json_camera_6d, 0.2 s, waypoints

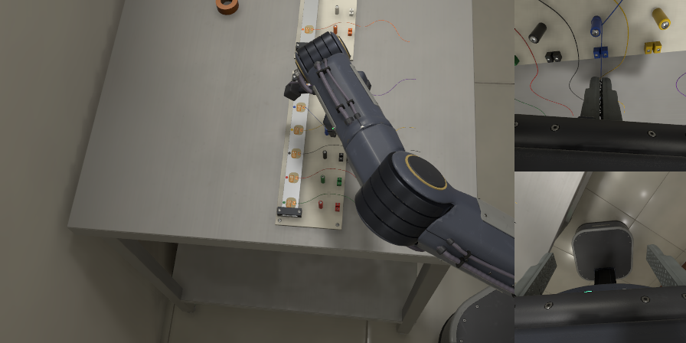R 469 -225 963, 12 41 90, 87 -48 11, 110. L 197 -72 1139, 42 47 77, 32 -88 36, 1. Camera 1898, -12 -41 -90
{"right": {"position": [0.469, -0.225, 0.963], "rotation": [-0.480, -0.773, 0.416, 0.869, -0.483, 0.106], "gripper": 0.110}, "left": {"position": [0.197, -0.072, 1.139], "rotation": [-0.848, -0.099, 0.521, 0.322, -0.876, 0.358], "gripper": 0.001}}

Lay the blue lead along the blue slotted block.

{"right": {"position": [0.469, -0.225, 0.964], "rotation": [-0.480, -0.773, 0.415, 0.869, -0.482, 0.107], "gripper": 0.110}, "left": {"position": [0.198, -0.068, 1.145], "rotation": [-0.847, -0.097, 0.523, 0.322, -0.876, 0.359], "gripper": 0.005}}
